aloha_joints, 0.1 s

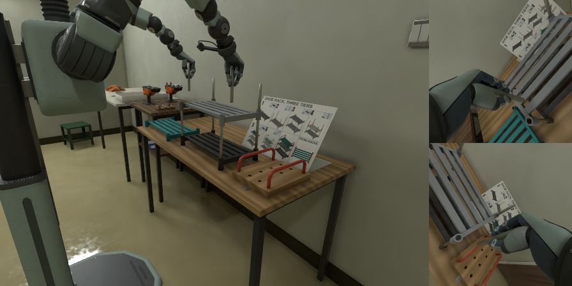R joints 153 12 17 105 15 -13 -15, 558 -158 1068, -1 0 -100, 98 18 -1, 5, tips 13 27 105, 20 45 106, 6 46 105, -8 36 47. L joints 146 21 22 94 22 -16 -26, 597 207 1073, 1 -1 -100, -99 17 -1, 4, tips 12 -29 105, 20 -45 106, 5 -47 106, -9 -36 47. Torso joints 726. Base. Camera -51 -832 1147, 58 74 -33, 79 -61 1
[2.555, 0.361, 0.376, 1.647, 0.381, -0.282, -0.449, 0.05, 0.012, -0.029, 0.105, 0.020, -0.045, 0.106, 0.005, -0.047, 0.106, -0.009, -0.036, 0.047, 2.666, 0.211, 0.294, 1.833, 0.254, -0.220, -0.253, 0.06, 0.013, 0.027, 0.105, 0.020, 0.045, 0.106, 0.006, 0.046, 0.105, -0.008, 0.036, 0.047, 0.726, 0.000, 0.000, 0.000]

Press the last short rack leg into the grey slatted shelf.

[2.546, 0.349, 0.381, 1.635, 0.384, -0.286, -0.443, 0.00, 0.013, -0.040, 0.101, 0.019, -0.039, 0.103, 0.005, -0.040, 0.102, -0.009, -0.036, 0.047, 2.658, 0.218, 0.287, 1.824, 0.249, -0.222, -0.262, 0.00, 0.014, 0.037, 0.102, 0.019, 0.040, 0.104, 0.005, 0.042, 0.103, -0.008, 0.036, 0.047, 0.726, -0.015, 0.027, 0.018]
